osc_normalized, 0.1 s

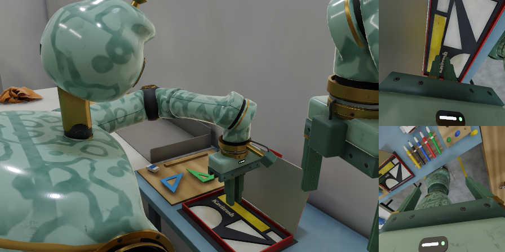R 347 -266 1133, 0 0 -100, -30 -95 0, 110. L 470 56 922, 5 0 -100, -100 0 -5, 11. Base. Camera 17 -452 1369, 51 78 -37, 84 -55 0

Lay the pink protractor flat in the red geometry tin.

[0.000, 0.000, 0.000, 0.000, 0.000, 0.000, -1.00, -0.029, 0.111, 0.052, -0.003, 0.007, 0.006, 0.24, 0.000, 0.000, 0.000]
